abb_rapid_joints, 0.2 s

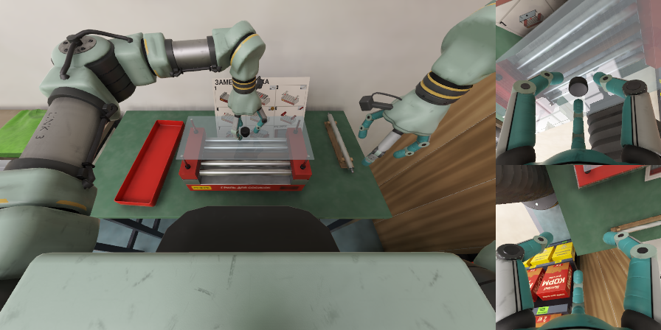R joints 121 68 -104 129 -110 116 -114, 351 -322 333, -1 0 -100, 70 -71 -1, 86, tips 0 -51 147, 44 25 147, -44 25 147. L joints 96 14 -92 91 -119 108 -48, 493 7 257, -1 0 -100, -1 -100 0, 53, tips 0 35 147, 30 -17 147, -30 -17 147. Torso joints 437. Base. Head 0 57. Camera 96 -2 659, 54 0 -84, 0 -100 0
T_ROB_R: MoveAbsJ [121.0,68.3,-104.0,128.7,-110.5,116.3,-113.5], vmax, fine, tool0;
T_ROB_R: g_MoveTo 85.8;
T_ROB_R: Set_thumb [0.0,-50.9,146.7];
T_ROB_R: Set_index [44.2,25.3,146.6];
T_ROB_R: Set_middle [-44.2,25.3,146.6];
T_ROB_L: MoveAbsJ [95.5,13.8,-91.8,91.5,-119.1,108.2,-47.5], vmax, fine, tool0;
T_ROB_L: g_MoveTo 53.2;
T_ROB_L: Set_thumb [0.0,34.7,147.0];
T_ROB_L: Set_index [29.9,-17.3,146.7];
T_ROB_L: Set_middle [-29.9,-17.3,146.7];
Set_torso [437.2];
Set_base [0.0,0.0,0.0];
Set_head [0.0,57.3];

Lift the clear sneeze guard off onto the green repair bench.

T_ROB_R: g_MoveTo 86.4;
T_ROB_R: Set_thumb [0.0,-51.2,146.7];
T_ROB_R: Set_index [44.6,25.4,146.8];
T_ROB_R: Set_middle [-44.5,25.4,146.8];
T_ROB_L: MoveAbsJ [95.2,13.8,-91.9,91.6,-119.3,108.0,-47.3], vmax, fine, tool0;
T_ROB_L: g_MoveTo 53.9;
T_ROB_L: Set_thumb [0.0,35.0,147.0];
T_ROB_L: Set_index [30.2,-16.9,146.3];
T_ROB_L: Set_middle [-30.2,-16.9,146.3];
Set_base [0.1,-0.2,0.0];
Set_head [-0.1,57.2];
